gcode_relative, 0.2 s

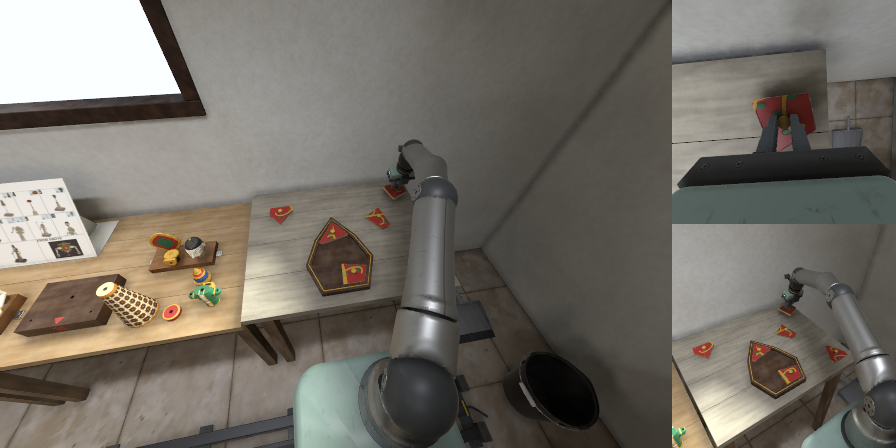R 776 -261 57, 28 0 -96, 0 -100 0, 17. Camera 10 137 733, 65 -11 -75, -17 -99 0

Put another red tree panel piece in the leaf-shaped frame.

G91 G1 X-0.2 Y-0.1 Z16.8 A0.0 B0.0 C0.0 S0.0
